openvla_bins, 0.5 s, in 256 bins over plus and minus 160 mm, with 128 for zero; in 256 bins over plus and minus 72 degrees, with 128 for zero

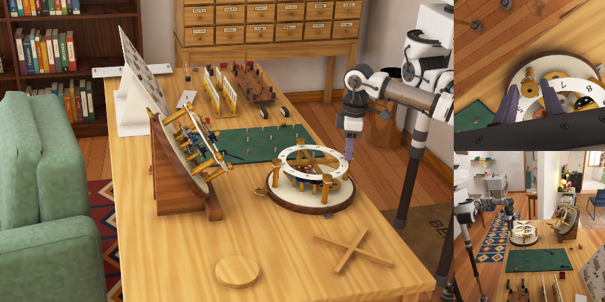R 342 4 1558, -2 88 47, -17 46 -87, 34. Base. Camera 848, 2 -88 -48

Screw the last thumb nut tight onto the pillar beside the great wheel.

128 128 128 129 83 104 77 128 128 128
